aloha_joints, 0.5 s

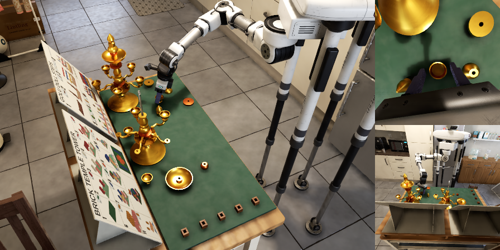R joints 66 90 -104 115 -109 70 63, 729 -76 46, 26 -4 -97, -15 -99 0, 60. Torso joints 671. Base. Camera 577 1128 1058, 1 -71 -71, -100 -1 -1
[1.145, 1.575, -1.815, 2.007, -1.910, 1.218, 1.095, 0.55, 0.671, 0.000, 0.000, 0.000]

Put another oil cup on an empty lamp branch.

[1.142, 1.562, -1.832, 1.999, -1.929, 1.207, 1.097, 0.21, 0.671, 0.000, 0.000, 0.000]
